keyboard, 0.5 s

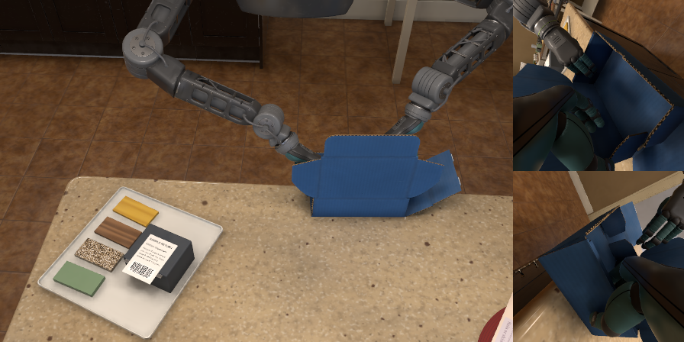R 121 1111 949, 3 86 -50, 100 -1 4, 5, tips 15 40 123, 23 61 124, 6 59 124, -10 43 56. L 340 1037 954, 20 82 -53, 98 -18 10, 46, tips 15 -16 124, 23 -77 125, 7 -78 125, -10 -40 66. Base. Camera 1150, -1 74 68, 100 2 0

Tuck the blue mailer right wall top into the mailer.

R> x5 L> d12 r8 w31 i19 q1 j2
